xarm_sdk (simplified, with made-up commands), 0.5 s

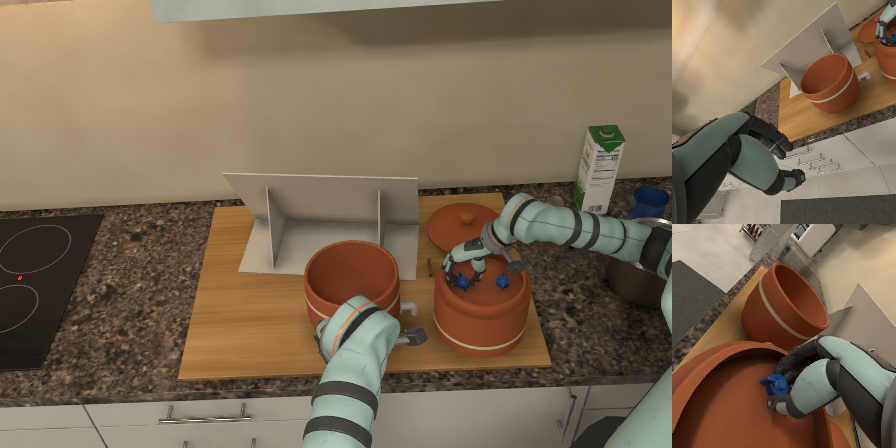R 490 -168 153, 0 0 -100, 88 48 0, 22, tips 7 22 104, 20 57 105, 4 58 106. L 404 231 347, 1 0 -100, -97 25 0, 25, tips 13 -21 104, 18 -59 106, 3 -58 105. Base. Camera -58 589 1127, 58 -47 -66, -68 -73 -7
right.set_servo_cartesian([489.7, -168.2, 152.9, -180.0, -0.1, 118.6])
right.set_gripper_position(237)
right.move_thumb(7.4, 22.3, 103.9)
right.move_index(19.5, 56.6, 105.0)
right.move_middle(4.4, 58.1, 105.9)
left.set_servo_cartesian([403.5, 230.5, 346.7, -179.8, 0.3, -104.2])
left.set_gripper_position(263)
left.move_thumb(12.7, -20.9, 104.0)
left.move_index(17.9, -58.5, 105.6)
left.move_middle(3.1, -58.2, 105.4)
base.move(0.0, 0.0, 0.0)

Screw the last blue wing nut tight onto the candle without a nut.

right.set_servo_cartesian([489.9, -169.2, 152.3, -179.7, -0.1, 118.7])
right.set_gripper_position(345)
right.move_thumb(11.4, 17.1, 104.0)
right.move_index(17.7, 60.8, 105.0)
right.move_middle(2.9, 65.4, 104.5)
left.set_servo_cartesian([404.0, 230.1, 346.6, -179.8, 0.3, -104.2])
left.set_gripper_position(264)
left.move_thumb(12.9, -20.7, 104.1)
left.move_middle(3.1, -58.8, 105.0)
